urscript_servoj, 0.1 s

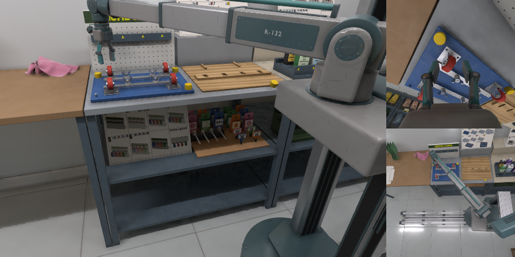R joints 50 92 245 245 0 -91 -1, 664 -728 905, 1 -1 -100, -75 -66 0, 51. Torso joints 604. Base. Camera 583 512 1202, -23 -84 -49, -97 25 1
servoj([0.8699, 1.6118, 0.245, 0.245, -0.0014, -1.5963, -0.0160])
rq_move(118)
set_torso([0.604])
set_base([0.000, 0.000, 0.0000])

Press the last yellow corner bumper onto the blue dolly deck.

servoj([0.9182, 1.6244, 0.207, 0.207, -0.0072, -1.5922, 0.0399])
rq_move(126)
